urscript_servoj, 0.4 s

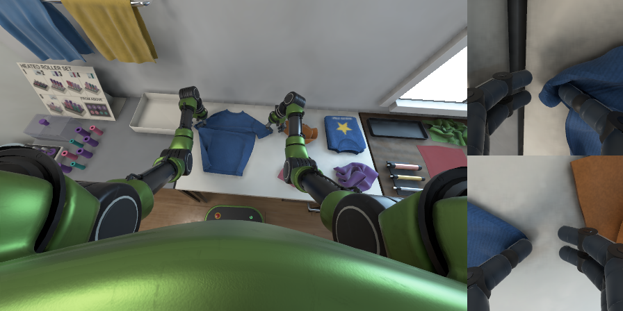R joints 4 27 68 30 -98 88, 629 -224 805, 1 -17 -98, 4 -98 17, 26, tips 0 -22 145, 12 21 146, -12 21 146. L joints 2 29 66 16 -96 88, 640 264 808, 0 41 -91, -3 -91 -41, 27, tips 0 23 146, 12 -21 147, -12 -21 147. Torso joints 617. Base. Head 3 66. Camera 93 3 1600, 41 2 -91, 5 -100 0
servoj([0.0617, 0.4736, 1.1936, 0.5245, -1.7055, 1.5278]) # right
rq_move(202) # right
set_thumb([0.000, -0.022, 0.145]) # right
set_index([0.012, 0.021, 0.146]) # right
set_middle([-0.012, 0.021, 0.146]) # right
servoj([0.0315, 0.5106, 1.1458, 0.2806, -1.6820, 1.5401]) # left
rq_move(200) # left
set_thumb([0.000, 0.023, 0.146]) # left
set_index([0.012, -0.021, 0.147]) # left
set_middle([-0.012, -0.021, 0.147]) # left
set_torso([0.617])
set_base([0.000, 0.000, 0.0000])
set_head([0.0489, 1.1506])

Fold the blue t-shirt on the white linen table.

servoj([0.0644, 0.4742, 1.2560, 0.5401, -1.7616, 1.5599]) # right
set_thumb([0.000, -0.023, 0.145]) # right
set_middle([-0.012, 0.022, 0.146]) # right
servoj([0.0464, 0.5025, 1.2228, 0.3246, -1.7364, 1.5693]) # left
rq_move(191) # left
set_thumb([0.000, 0.027, 0.147]) # left
set_middle([-0.012, -0.022, 0.147]) # left
set_base([0.000, 0.000, 0.0001])
